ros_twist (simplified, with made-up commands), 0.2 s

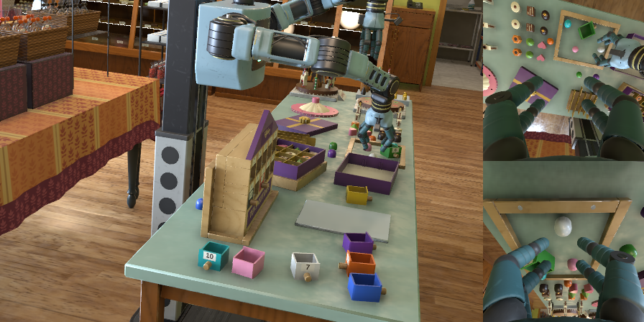R 489 144 53, 0 34 -94, -100 1 0, 37, tips 19 -27 131, 19 26 131, -19 26 131, -19 -26 131. L 423 281 315, 0 0 -100, 19 -98 0, 54, tips 19 35 131, 19 -35 131, -19 -35 131, -19 35 131. Base. Camera 484 -1783 582, -20 93 -32, 97 24 9

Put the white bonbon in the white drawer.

right_twist: {linear: {x: 0.001, y: 0.000, z: -0.071}, angular: {x: 0.00, y: 0.00, z: 0.00}}
right_gripper: {position: 0.037}
right_thumb: {thumb_x: 0.000, thumb_y: 0.000, thumb_z: 0.000}
right_index: {index_x: 0.000, index_y: 0.000, index_z: 0.000}
right_middle: {middle_x: 0.000, middle_y: 0.000, middle_z: 0.000}
right_ring: {ring_x: 0.000, ring_y: 0.000, ring_z: 0.000}
left_twist: {linear: {x: 0.000, y: 0.000, z: 0.000}, angular: {x: 0.00, y: 0.00, z: 0.00}}
left_gripper: {position: 0.054}
left_thumb: {thumb_x: 0.000, thumb_y: 0.000, thumb_z: 0.000}
left_index: {index_x: 0.000, index_y: 0.000, index_z: 0.000}
left_middle: {middle_x: 0.000, middle_y: 0.000, middle_z: 0.000}
left_ring: {ring_x: 0.000, ring_y: 0.000, ring_z: 0.000}
cmd_vel: {linear: {x: 0.000, y: 0.000}, angular: {z: 0.00}}
